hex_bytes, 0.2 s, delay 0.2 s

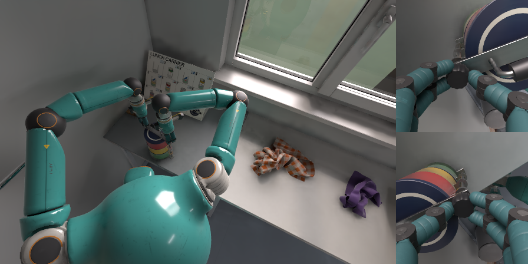R -111 786 464, 0 100 0, 53 0 -85, 15, tips 0 -17 148, 12 16 149, -12 14 148. L -229 788 545, 1 100 0, 51 0 -86, 16, tips 0 14 147, 12 -17 149, -12 -19 149. Base. Camera 997, 3 85 53, 100 -4 0

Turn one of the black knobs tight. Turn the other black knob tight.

80A8007FE7FB7F5A62FF68008008008008008008008008008028027FC7F6817A52FF8800800800800800800800800800800800800
